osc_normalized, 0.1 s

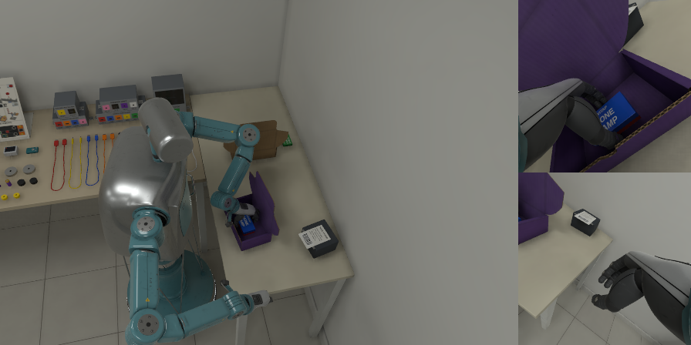R 422 -334 921, -7 20 -98, 94 34 0, 26, tips 15 27 124, 21 67 125, 4 68 125. L 374 59 831, 0 0 -100, -91 -41 0, 69, tips 15 -4 125, 21 -89 126, 4 -89 125. Base. Camera 359 -924 2387, 3 63 -78, 100 2 6

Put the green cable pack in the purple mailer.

[0.000, 0.000, 0.000, 0.000, 0.000, 0.000, 0.46, 0.000, 0.000, 0.000, 0.000, 0.000, 0.000, 0.000, 0.000, 0.000, 0.000, 0.000, 0.038, 0.000, 0.000, 0.000, -0.45, 0.000, 0.000, 0.000, 0.000, 0.000, 0.000, 0.000, 0.000, 0.000, 0.000, 0.000, 0.000]
